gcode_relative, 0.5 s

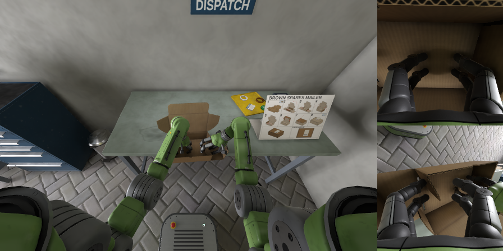R 475 -107 72, -4 53 -84, -6 84 54, 51, tips 19 -34 147, 18 33 147, -18 33 146, -18 -33 147. L 504 40 17, 1 -1 -100, -6 100 -1, 50, tips 19 33 146, 18 -33 146, -18 -33 147, -18 33 146. Base. Head 0 50. Camera 104 -1 734, 64 0 -76, 0 -100 0

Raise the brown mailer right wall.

T1 G91 G1 X-6.0 Y34.4 Z0.3 A-0.8 B-0.2 C0.1 S35.9
T1 M100 (thumb) -0.1 1.7 0.4
T1 M100 (index) 0.0 -1.5 -0.4
T1 M100 (middle) 0.0 -2.1 0.2
T1 M100 (ring) 0.0 1.2 -0.5
T2 G91 G1 X0.2 Y0.3 Z-0.1 A0.0 B0.0 C0.0 S62.3
T2 M100 (index) 0.0 -0.9 0.1
T2 M100 (ring) 0.0 1.2 0.7
